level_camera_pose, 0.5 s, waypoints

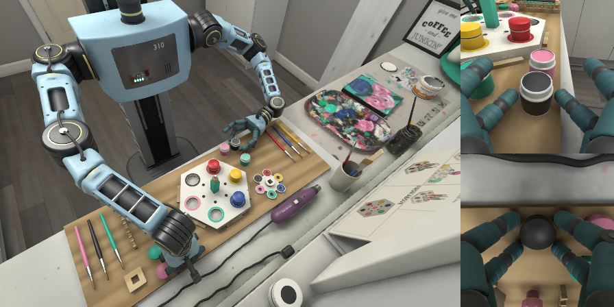R -77 697 142, 0 100 0, -82 0 -57, 32, tips 18 -24 131, 19 24 131, -19 23 131, -19 -23 131. L 72 673 544, -72 21 -66, -68 0 73, 87, tips 19 52 131, 19 -51 131, -19 -28 130, -19 27 130. Base. Camera 720, 6 81 58, 100 -7 0
R481674286500600500418500443032t500500500i500500500m500500500r500500500 L518668386428521434432500573087t500500500i500500500m500500500r500500500 B500500500

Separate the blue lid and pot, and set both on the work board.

R488659295500600500423500436037t500497500i500502501m500504500r500496500 L523656385430521431430500571084t500498500i500501500m500479501r500524501
